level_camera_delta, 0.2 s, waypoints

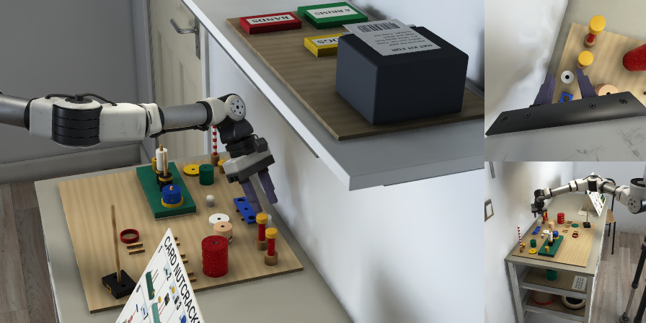R 45 950 1545, 37 87 -33, -67 0 -74, 42. Base. Camera 1044, 0 48 88, 100 1 0

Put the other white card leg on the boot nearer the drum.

R500508500 B500500500
